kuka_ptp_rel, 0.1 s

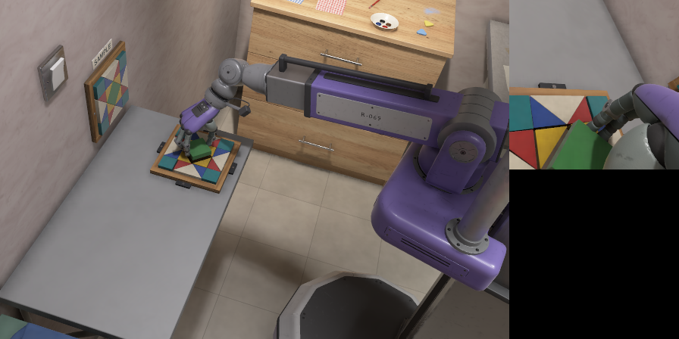R joints -6 79 82 31 -62 -66, 634 157 49, -3 -5 -100, 47 88 -5, 51, tips 15 14 122, 24 80 123, 7 80 123, -8 28 64, -17 30 56. Torso joints 699. Base. Camera 68 1003 1071, 29 -62 -73, -84 -53 12

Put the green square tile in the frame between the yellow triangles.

PTP_REL {A1 -0.02, A2 -0.15, A3 0.4, A4 0.04, A5 0.14, A6 -0.08}
GRIP(35.9)
